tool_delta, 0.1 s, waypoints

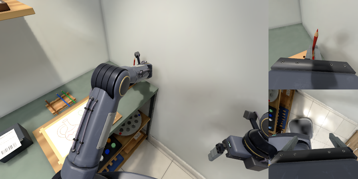R 319 462 127, 0 100 0, 98 0 -20, 110. L -3 503 707, -27 51 82, 95 0 32, 6. Base. Camera 627, 0 71 71, 100 0 0

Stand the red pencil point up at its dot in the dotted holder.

R500499500500500500500 L505500508499490501499 B501500500
